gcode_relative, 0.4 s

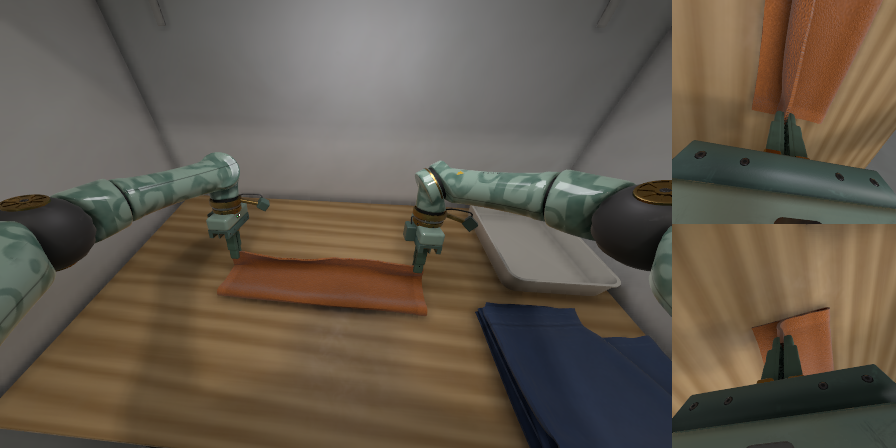R 571 -162 840, -25 1 -97, -97 1 25, 3. L 583 299 836, -25 0 -97, -97 2 25, 3. Base. Head 5 41. Camera 180 7 1308, 75 6 -66, 8 -100 0

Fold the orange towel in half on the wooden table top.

T1 G91 G1 X4.5 Y-0.4 Z-12.3 A0.0 B0.8 C0.0 S0.0
T2 G91 G1 X5.2 Y0.0 Z-12.6 A0.1 B1.1 C0.0 S0.0
